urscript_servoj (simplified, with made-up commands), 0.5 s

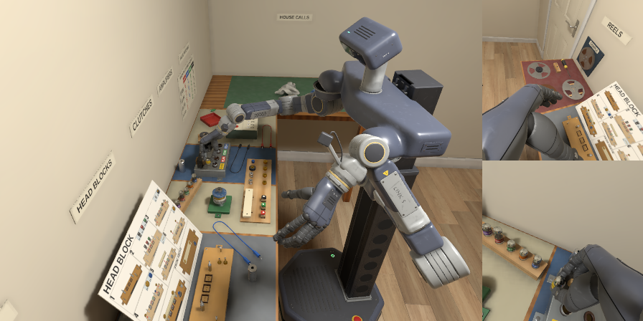R joints 66 63 -84 95 49 -59 48, 561 -273 112, 7 27 -96, 97 -23 1, 5, tips 15 34 123, 16 62 125, 6 45 63, -10 43 56, -22 42 51. L joints 95 84 -35 122 80 -104 110, 376 394 418, 67 -37 -65, -28 -93 24, 96, tips 15 12 123, 21 -106 124, 4 -106 125, -13 -107 122, -28 -104 102. Torso joints 557. Base. Camera 514 922 972, -7 -80 -59, -100 9 -1
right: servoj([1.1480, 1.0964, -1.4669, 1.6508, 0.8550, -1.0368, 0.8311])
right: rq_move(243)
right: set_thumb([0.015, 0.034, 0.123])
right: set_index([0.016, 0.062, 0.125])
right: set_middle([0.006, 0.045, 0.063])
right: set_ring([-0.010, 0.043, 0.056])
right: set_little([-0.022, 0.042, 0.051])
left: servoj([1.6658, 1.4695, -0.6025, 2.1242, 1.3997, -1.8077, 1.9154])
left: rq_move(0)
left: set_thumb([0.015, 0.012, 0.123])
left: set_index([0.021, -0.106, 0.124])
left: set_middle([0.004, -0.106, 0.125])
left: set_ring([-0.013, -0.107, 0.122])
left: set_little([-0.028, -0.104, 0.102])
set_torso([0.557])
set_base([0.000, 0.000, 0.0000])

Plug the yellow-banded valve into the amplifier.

right: servoj([1.2864, 1.0806, -1.4940, 1.6797, 0.8960, -1.0202, 0.7456])
right: rq_move(255)
right: set_thumb([0.019, 0.062, 0.110])
right: set_index([0.021, 0.033, 0.111])
right: set_ring([-0.011, 0.043, 0.055])
right: set_little([-0.021, 0.041, 0.051])
left: servoj([1.6647, 1.4705, -0.6040, 2.1237, 1.3984, -1.8073, 1.9162])
set_base([0.000, 0.000, 0.0001])
